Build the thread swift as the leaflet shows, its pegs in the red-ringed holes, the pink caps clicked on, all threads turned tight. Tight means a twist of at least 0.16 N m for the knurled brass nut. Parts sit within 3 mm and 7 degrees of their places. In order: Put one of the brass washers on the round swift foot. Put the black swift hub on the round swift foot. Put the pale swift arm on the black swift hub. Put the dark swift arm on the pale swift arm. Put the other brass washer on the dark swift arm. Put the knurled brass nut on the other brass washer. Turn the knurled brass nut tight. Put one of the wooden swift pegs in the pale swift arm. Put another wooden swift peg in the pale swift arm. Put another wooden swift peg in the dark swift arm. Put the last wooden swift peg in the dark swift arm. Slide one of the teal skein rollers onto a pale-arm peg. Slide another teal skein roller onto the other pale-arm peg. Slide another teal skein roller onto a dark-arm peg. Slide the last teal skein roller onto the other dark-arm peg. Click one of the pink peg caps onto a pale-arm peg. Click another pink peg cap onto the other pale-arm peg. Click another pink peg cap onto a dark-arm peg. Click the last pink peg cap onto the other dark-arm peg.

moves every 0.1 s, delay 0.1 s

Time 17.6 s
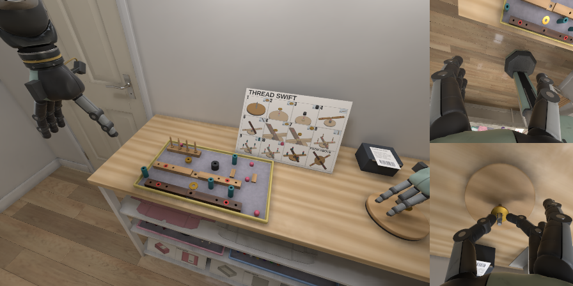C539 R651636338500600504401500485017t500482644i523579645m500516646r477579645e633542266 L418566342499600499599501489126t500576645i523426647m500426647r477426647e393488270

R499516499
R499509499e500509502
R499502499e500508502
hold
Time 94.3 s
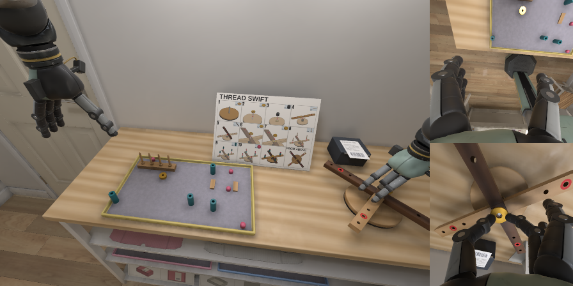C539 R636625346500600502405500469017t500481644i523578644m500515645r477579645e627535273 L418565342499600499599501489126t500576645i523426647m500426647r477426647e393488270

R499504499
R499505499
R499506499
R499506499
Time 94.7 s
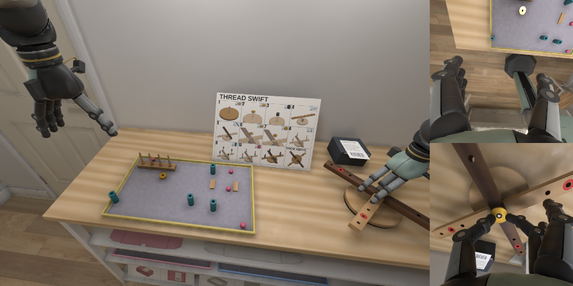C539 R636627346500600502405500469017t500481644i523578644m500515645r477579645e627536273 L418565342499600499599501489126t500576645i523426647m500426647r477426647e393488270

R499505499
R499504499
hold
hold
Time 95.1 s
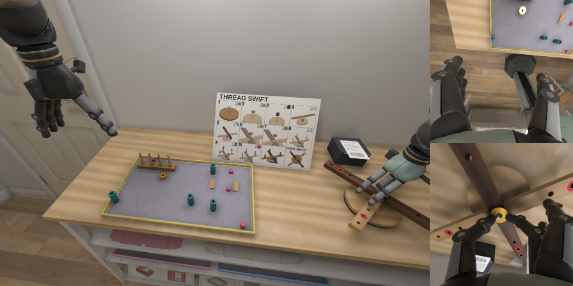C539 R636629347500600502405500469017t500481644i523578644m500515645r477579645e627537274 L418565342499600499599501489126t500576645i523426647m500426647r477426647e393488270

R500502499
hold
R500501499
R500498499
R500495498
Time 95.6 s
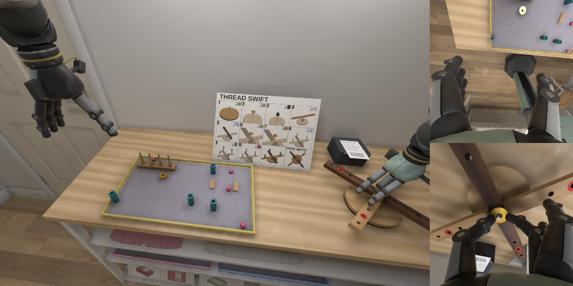C539 R636629347500600502405501469017t500481644i523578644m500515645r477579645e627537274 L418565342499600499599500489126t500576645i523426647m500426647r477426647e394488270

hold
hold
R499498499
hold
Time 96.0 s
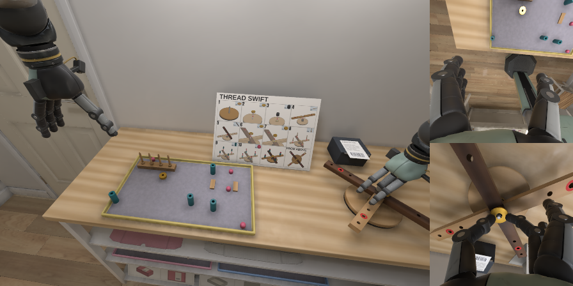C539 R636628346500600502405500469017t500481644i523578644m500515645r477579645e627537273 L418565342499600499599501489126t500576645i523426647m500426647r477426647e393488270

hold
hold
R499499499500500499500
R499501499
R499502499
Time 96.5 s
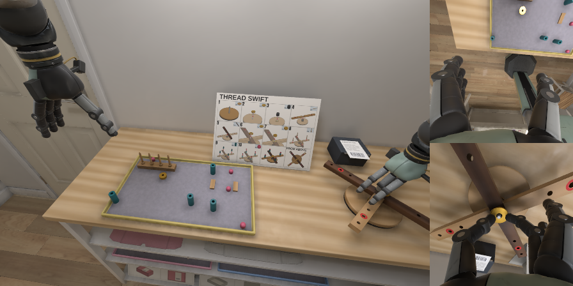C539 R636628347500600502405501469017t500481644i523578644m500515645r477579645e627536274 L418565342499600499599501489126t500576645i523426647m500426647r477426647e393488270

R500503499
R500502499
hold
hold
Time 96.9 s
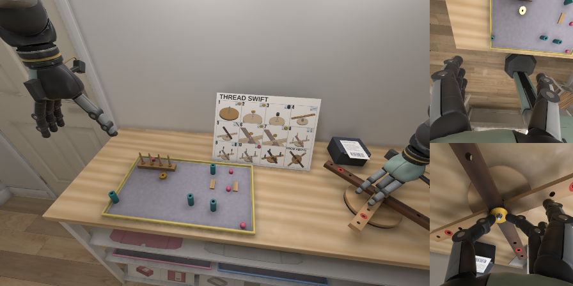C539 R636630347501600502405501469017t500481644i523578644m500515645r477579645e627537274 L418565342499600499599501489126t500576645i523426647m500426647r477426647e393488270

R499499499
hold
Rr500499500
Rt500506498i500506497m500491496r500505497
Rt500497500i500513493m500503500r500515491
Rt500491501i500518489m500512501r500517490
Rt500490501i500515491m500513501r500515491
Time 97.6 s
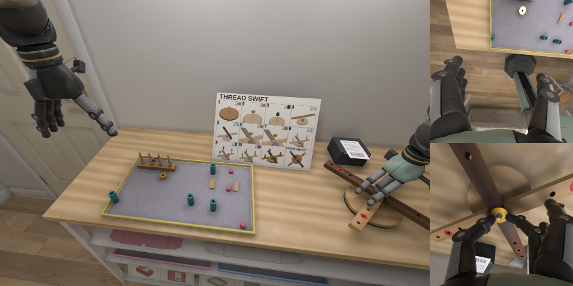C539 R636630347501600502405501469017t500480644i523583642m500515645r477583642e627537274 L418565342499600499599501489126t500576645i523426647m500426647r477426647e393488270

Ri500511493r500510493
Ri500507495r500508494
Ri500505496r500506495
R499498499t500499500
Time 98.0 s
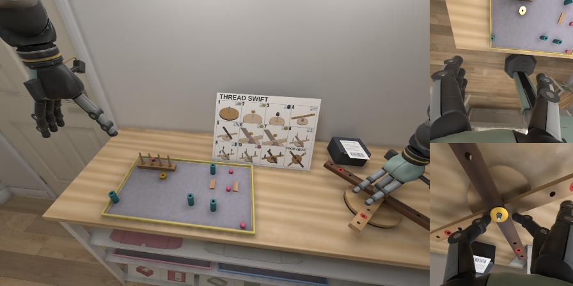C539 R636630347501600502405501469038t500472645i523600632m500527646r477599632e627537274 L418565342499600499599501489126t500576645i523426647m500426647r477426647e393488270

R497490499500499500500i500503497
R494481500500498500500i500502498
R485483502500495500500
R475490503500491500500i500503498
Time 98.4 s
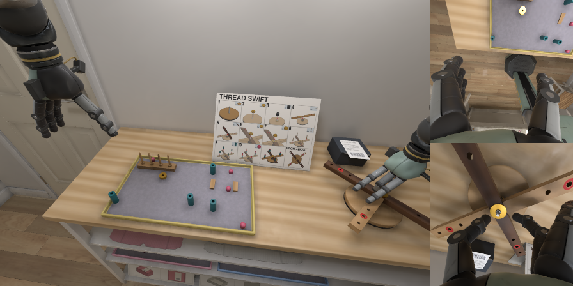C539 R635626347500600502405501467039t500471645i523601631m500528646r477602629e626535274 L418565342499600499599501489126t500576645i523426647m500426647r477426647e393488270

R464495506500487500500e491492509
R455499509500484500500i500502498e487492514
R448501510500482499500
R445501510500481499500
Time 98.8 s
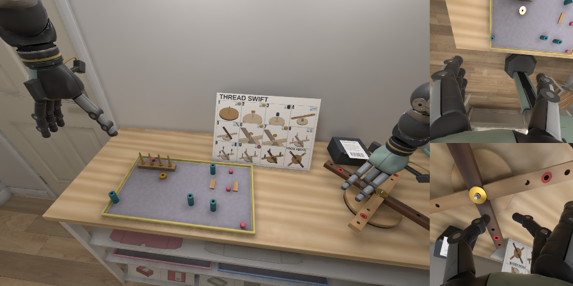C539 R620624350500600502413501450039t500471645i523603629m500528646r477602629e623532277 L418565342499600499599501489126t500576645i523426647m500426647r477426647e393488270

R443500510499480500500
R443501510499480500500
R446501510500481500500
R449500509500482501500e474495521
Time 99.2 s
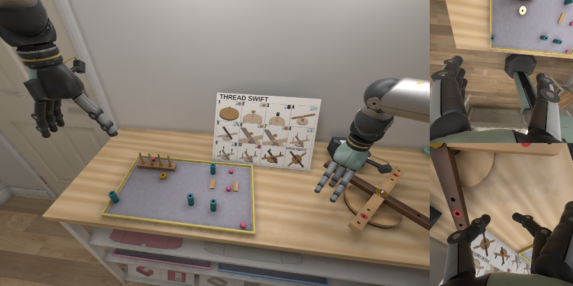C539 R596624355501600501432502427039t500471645i523603629m500528646r477602629e615530286 L418565342499600499599501489126t500576645i523426647m500426647r477426647e394488270

R457500508500485501500
R467500506500488500500
R477500504500492500500
R486500502500495500500
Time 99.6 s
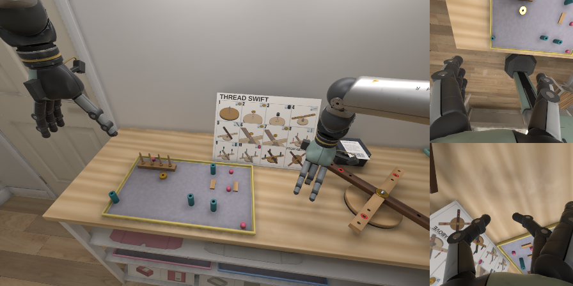C539 R576625359501600501451501413039t500471645i523603629m500528646r477602629e605529293 L418566342499600499599500489126t500576645i523426647m500426647r477426647e394488270

R493499500
hold
hold
hold
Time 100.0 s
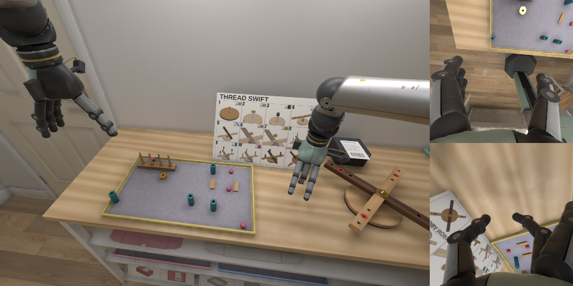C539 R572625360501600501455501411039t500471645i523603629m500528646r477602629e603529295 L418566342499600499599500489126t500576645i523426647m500426647r477426647e394488270

hold
hold
R502500500
hold
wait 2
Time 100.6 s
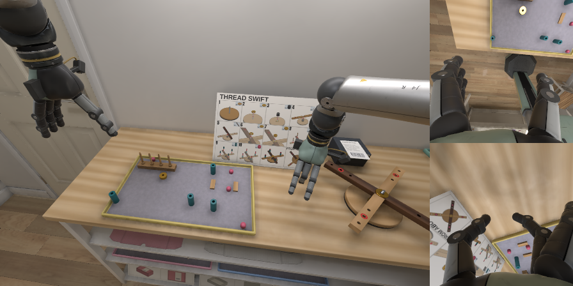C539 R573625360501600501455501411039t500471645i523603629m500528646r477602629e603529295 L418566342499600499599500489126t500576645i523426647m500426647r477426647e394488270

Rt500498501i500498502m500502501
Rt500486504i500492507m500513504
Rt500474505i500482513m500527504
Rt500461501i500475515m500540500
Rt500465497i500478512
Rm500523496
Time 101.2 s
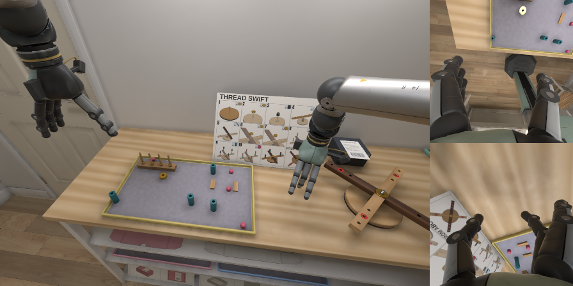C539 R573625360501600501455501411083t500451650i523588640m500551651r477602629e603529295 L418566342499600499599500489126t500576645i523426647m500426647r477426647e394488270

Rt500486496
Rt500491497i500497501
hold
Rt500497499
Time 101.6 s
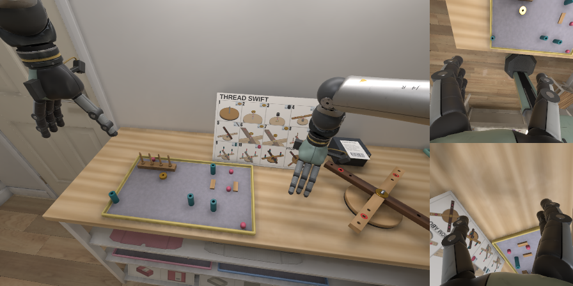C539 R573625360501600501455501411126t500427646i523575646m500574647r477602629e603529295 L418566342499600499599500489126t500576645i523426647m500426647r477426647e394488270

Rt500499500 B501503504
B502513516
B504526533
B506538548
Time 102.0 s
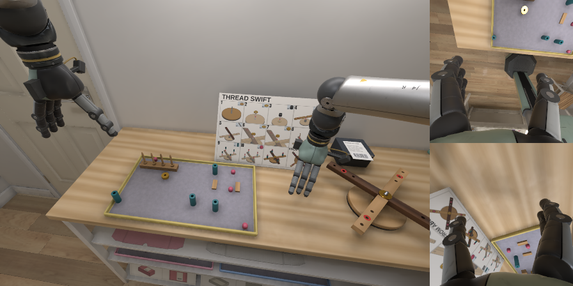C539 R572626360500600501455501411126t500424645i523574647m500574647r477602629e601529295 L418565342499600499599501489126t500576645i523426647m500426647r477426647e391488270

R491497500 B507547559
B507553565
B506551563
B506547559
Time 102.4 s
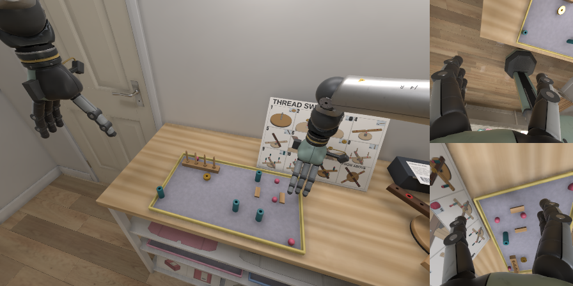C539 R572625360501600500455501411126t500424645i523574647m500574647r477602629e603529294 L417566342500600499599500489126t500576645i523426647m500426647r477426647e394488269

R504499496501500501500 B505538549
B504528536
B502514518
hold
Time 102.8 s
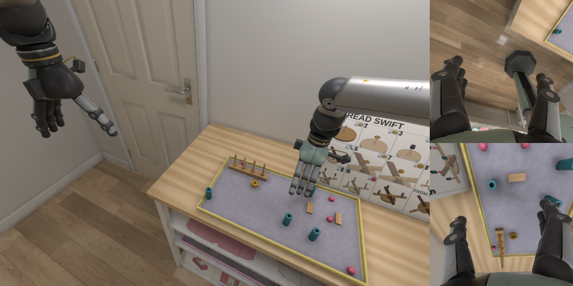C539 R574625359501600501455501411126t500424645i523574647m500574647r477602629e606529294 L419566342500600499599500489126t500576645i523426647m500426647r477426647e396488269

hold
hold
R498498499
hold
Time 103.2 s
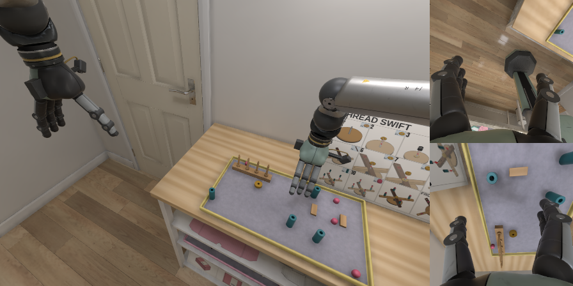C539 R573626360500600501455501411126t500424645i523574647m500574647r477602629e602529295 L418565342499600499599501489126t500576645i523426647m500426647r477426647e393488270

hold
hold
hold
R499499498500499500500t500501500i500499500
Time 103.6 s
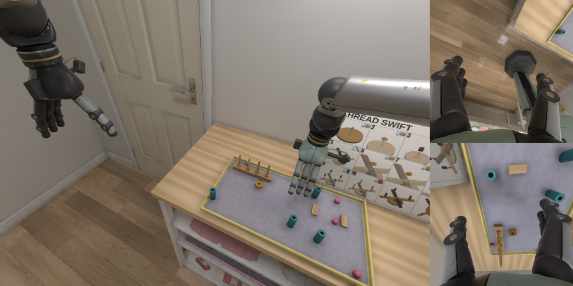C539 R573625360500600501455501411126t500424645i523574647m500574647r477602629e604529294 L418566342500600499599500489126t500576645i523426647m500426647r477426647e394488270

R487498498500492500500t500504500i500496500m500496500
R473497497500484500500t500507500i500493500m500493500
R459495497500476500500t500510500i500490500m500490500
R451495496500471500500t500511500i500489500m500490500
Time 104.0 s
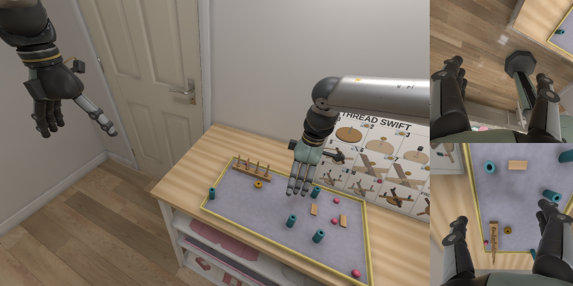C539 R566625359500600501467501406125t500428645i523570647m500570647r477602629e600528296 L418565342499600499599501489126t500576645i523426647m500426647r477426647e393488270

R453499498500472500500t500510499i500489499m500490499
R459504503500474500500t500508499i500489499m500490499
R469512510500478500500t500506499i500489500m500490499
R477521516500481500500t500506500i500489501m500490500
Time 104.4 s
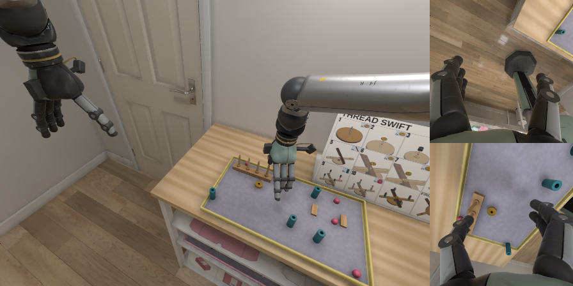C539 R547625360500600501508501400100t500439645i523556646m500557647r477602629e588526302 L418566342499600499599500489126t500576645i523426647m500426647r477426647e394488270

R486528515500486501500t500507500i500489500m500489500
R493529511500491501500t500508500i500488500m500489500e481517510
R498523505501496500500t500509500i500489500m500488500
R500515500501499500500t500509500i500488500m500488500
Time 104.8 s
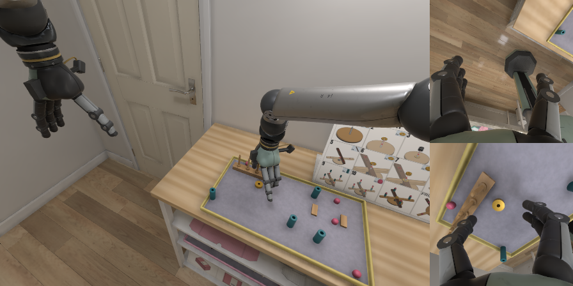C539 R539636366499600500530500405082t500446645i523543646m500545647r477602629e577532307 L418566342500600499599500489126t500576645i523426647m500426647r477426647e394488270

R501507498t500509500i500489500m500488500
Rt500510500i500495500m500490500
Rt500510500i500495500m500495500
Rt500510500m500496500
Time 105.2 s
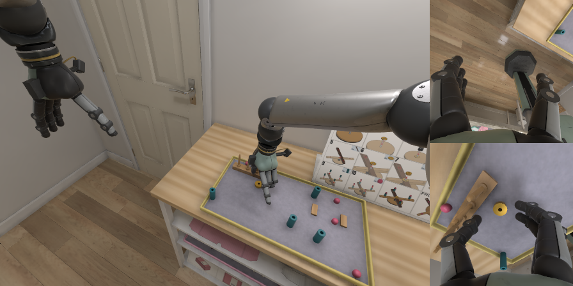C539 R539640366500600500531500405059t500455645i523531647m500532647r477602629e576535308 L418565342499600499599500489126t500576645i523426647m500426647r477426647e394488270

Rt500510500m500498500
Rt500501500m500498500
Rt500505499i500495499m500495499r500497502
Rt500502500i500499500m500499500r500500499
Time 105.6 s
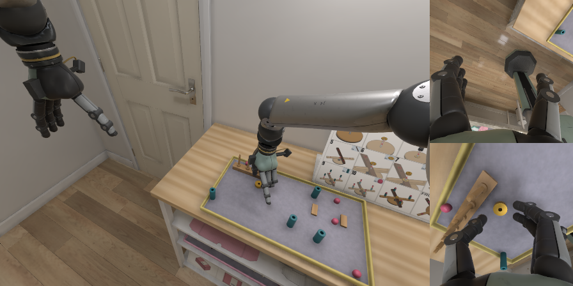C539 R539640366500600500531500405046t500464645i523529647m500528647r477602629e577535308 L418565342500600499599500489126t500576645i523426647m500426647r477426647e394488270

Rr500501499
Rt500505500i500498500m500498500r500501500
Rt500502500i500502500m500502500r500501499
Ri500501500m500501500
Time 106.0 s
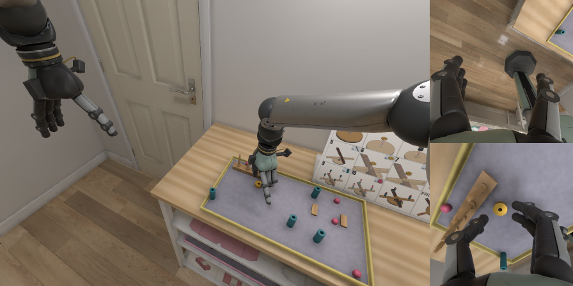C539 R539640366500600500531500405041t500468645i523527646m500526646r477603629e577535308 L418565342500600499599500489126t500576645i523426647m500426647r477426647e394488270

Rt500502500i500502500m500502500
hold
R501502499r500501500
R500509499r500500501
R499515499r500500501
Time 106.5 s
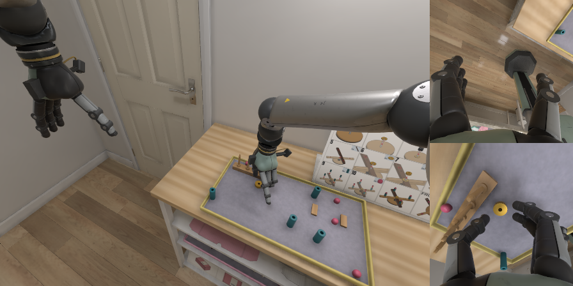C539 R539640366500600500531500405041t500470645i523528646m500528646r477603629e576535308 L418565342500600499599500489126t500576645i523426647m500426647r477426647e394488270

R500514499
R501510499
hold
hold
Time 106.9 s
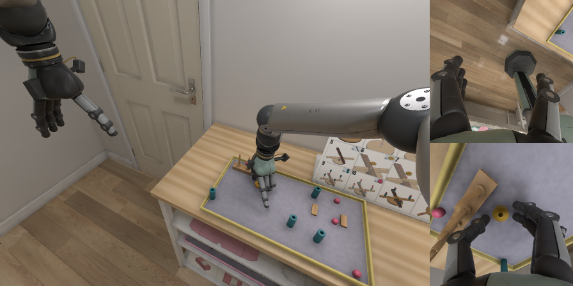C539 R538646366500600500531500405041t500470645i523528646m500528646r477602630e576539309 L418565342500600499599500489126t500576645i523426647m500426647r477426647e394488270

R501499499
Rr500502498
hold
R500500499
hold
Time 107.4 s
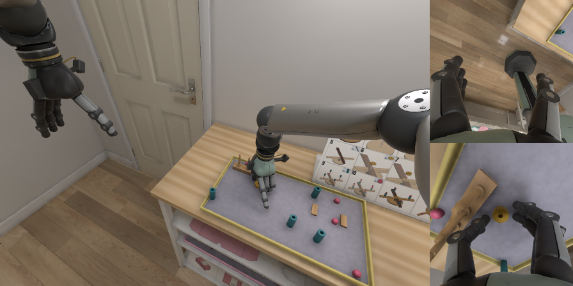C539 R538647366500600500531500405041t500470645i523528646m500528646r477601631e576539309 L418565342500600499599500489126t500576645i523426647m500426647r477426647e394488270

hold
Rr500502498
R501500499t500504500i500496500m500497500
Rt500508500i500493500m500493500
Rt500511500i500490500m500490500r500502498e500505501
R501500498t500503500i500499500m500499500
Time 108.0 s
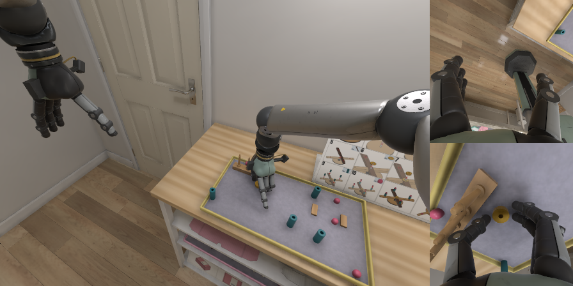C539 R538647366500600500531500405036t500472645i523526646m500526646r477601631e575539309 L418565342500600499599500489126t500576645i523426647m500426647r477426647e394488270

Rt500505498i500497499m500497499r500501499
Rt500508497i500495498m500495498r500498502
Rt500509497i500492498m500493498r500495504
Rt500506498i500495499m500494499r500493506
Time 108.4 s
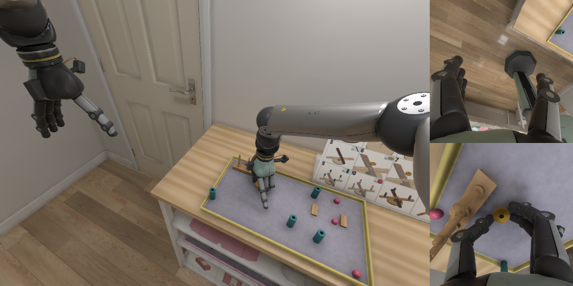C539 R538648366500600500531500405025t500479644i523520646m500521646r477600632e576541309 L418566342500600499599500489126t500576645i523426647m500426647r477426647e394488270

Rr500493506
R500497499t500505499i500498500m500492498r500494504
R501489499r500495503e500500500
R502480499r500496503
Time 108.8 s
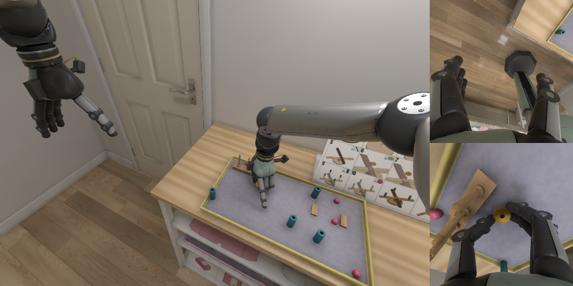C539 R538647366500600500531500405023t500481644i523516645m500521646r477591638e576540309 L418566342500600499599500489126t500576645i523426647m500426647r477426647e394488270

R508472497500498500500t500506498m500492498r500494503
R516468495500496500500t500507498i500497499m500491498
R527475492500494500500t500508497r500498501
R537484489501491499500t500509497i500496499m500490497r500496502
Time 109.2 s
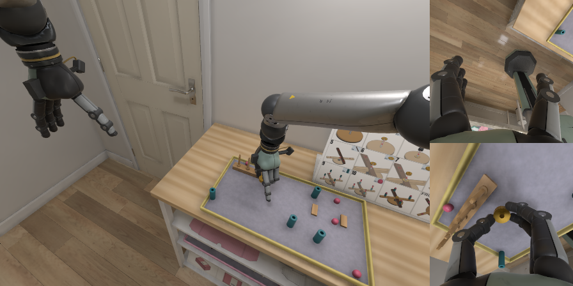C539 R542636366500600501534501406023t500480644i523516645m500521646r477585642e580534307 L418565342500600499599500489126t500576645i523426647m500426647r477426647e394488270

R548489488501488499500t500510497m500489497r500495502
R555489487500487500500i500495499r500496502e539495481
R559488485500486500500r500497501e540497478
R558488485500486499500m500488496r500497501e536496476
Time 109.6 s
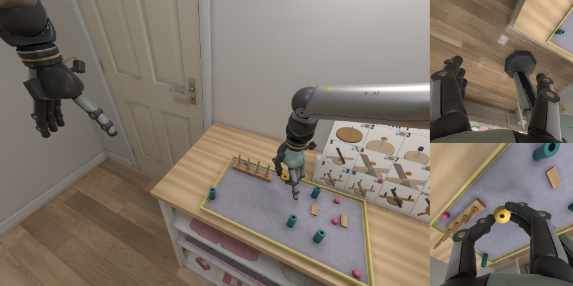C539 R561631361500600502549501413022t500481644i523515645m500521647r477580644e596529299 L418566342500600499599500489126t500576645i523426647m500426647r477426647e394488270

R558488485501486499500e535500475
R557488485501485499500
R558489485500485499500
R558489486500486498500
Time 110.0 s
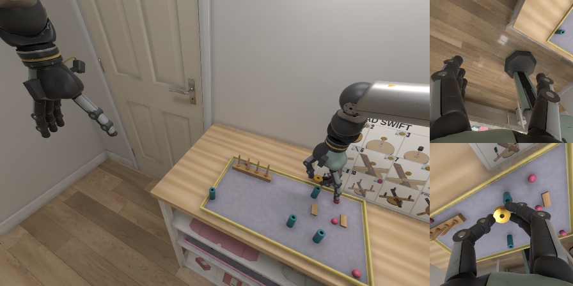C539 R587626355501600503567502426022t500481644i523515645m500521647r477578645e612528287 L418565342500600499599500489126t500576645i523426647m500426647r477426647e393488270

R557488486501486498500e522502477
R557488486501486499500e521504477
R557489485500486499500
R553489486500486498500
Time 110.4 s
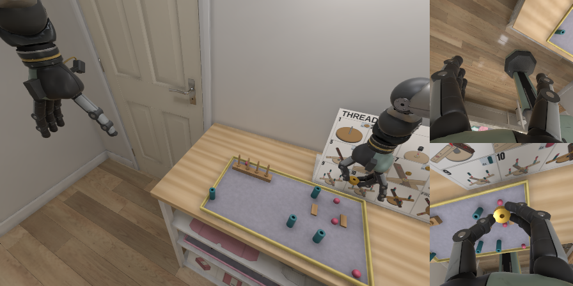C539 R613621350502600504582501442022t500481644i523515645m500521647r477577645e623528275 L418565342500600499599500489126t500576645i523426647m500426647r477426647e393488270

R545490488501488498500
R536491491501491499500
R525493494500494499500
R515496495500496499500
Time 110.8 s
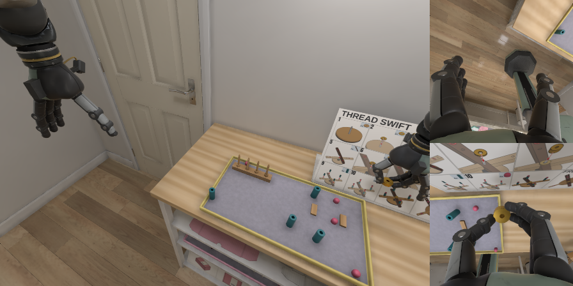C539 R633617345502600505591500458022t500481644i523515645m500521647r477577645e627527268 L418565342499600499599501489126t500576645i523426647m500426647r477426647e393488270

hold
R501498498
hold
R499499499
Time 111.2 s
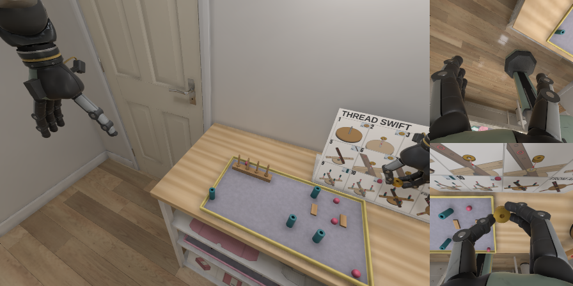C539 R638616344503600505592500461022t500481644i523515645m500521647r477577645e628527267 L418565342499600499599501489126t500576645i523426647m500426647r477426647e393488270

hold
hold
hold
R498498499
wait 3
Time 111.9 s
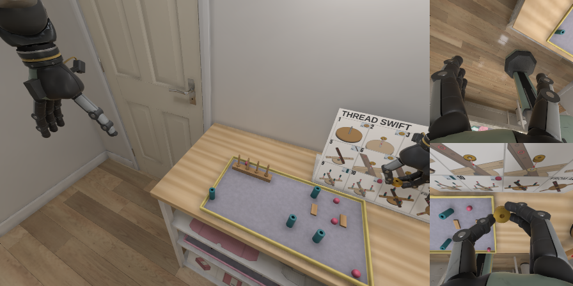C539 R637616344503600505592499461022t500481644i523515645m500521647r477577645e628527267 L418565342499600499599501489126t500576645i523426647m500426647r477426647e393488270

B499497496
B498488484
B496475467
B493463452
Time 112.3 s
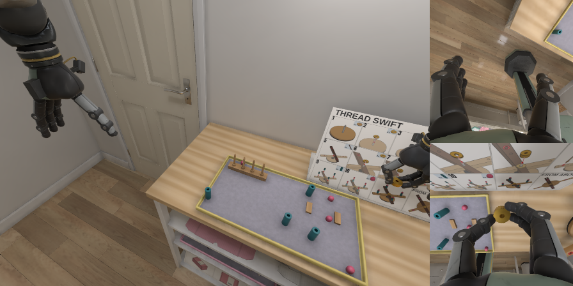C539 R638615344504600505592499461022t500481644i523515645m500521647r477577645e628527269 L418566342500600499599500489126t500576645i523426647m500426647r477426647e394488268

B490455441
B489451435
B489451436
B490455440
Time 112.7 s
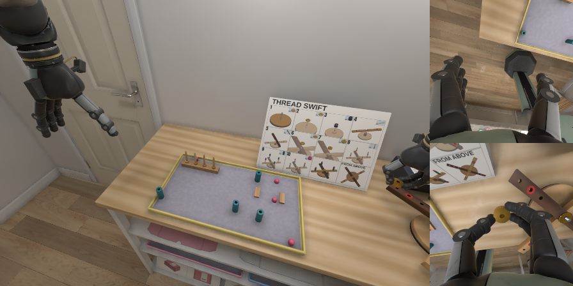C539 R637617343503600505592500461022t500481644i523515645m500521647r477577645e622527271 L418565342499600499599501489126t500576645i523426647m500426647r477426647e388488267

B492464450
B495475464
B498486481
hold
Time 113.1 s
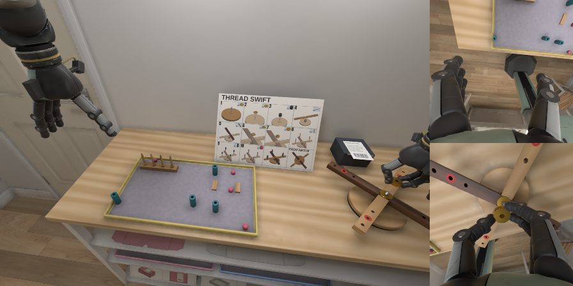C539 R636616344502600506592500461022t500481644i523515645m500521647r477577645e625527269 L417565342499600499599501489126t500576645i523426647m500426647r477426647e390488270

hold
hold
hold
hold
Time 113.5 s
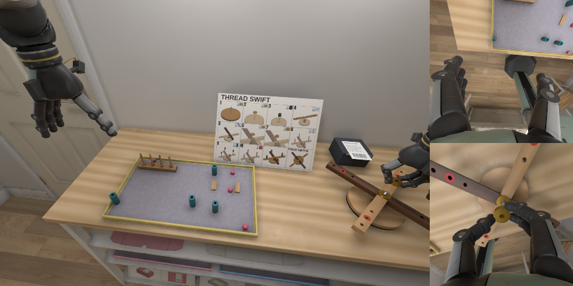C539 R637616344503600505592499461022t500481644i523515645m500521647r477577645e629527267 L418566342500600499599500489126t500576645i523426647m500426647r477426647e394488270

R502500498
hold
hold
hold
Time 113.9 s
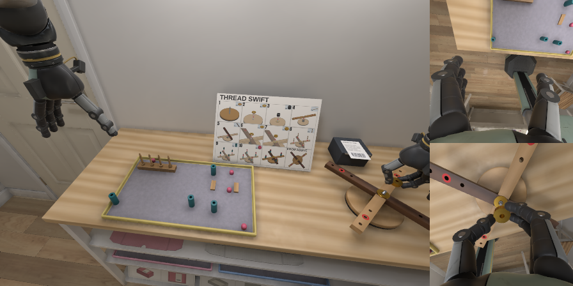C539 R637616344503600505592500461022t500481644i523515645m500521647r477577645e627527268 L418565342499600499599501489126t500576645i523426647m500426647r477426647e393488270

R499500499
R500506499498500500500
R500513500497500500500
R499516501497500500500
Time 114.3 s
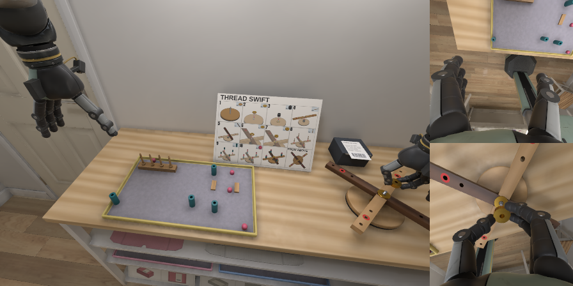C539 R637618344503600503592499461022t500481644i523515645m500521647r477577645e627528269 L418565342499600499599501489126t500576645i523426647m500426647r477426647e393488270

R499514501497500500500
R499510500
R499506499t500509497i500495498m500488496
R499502498
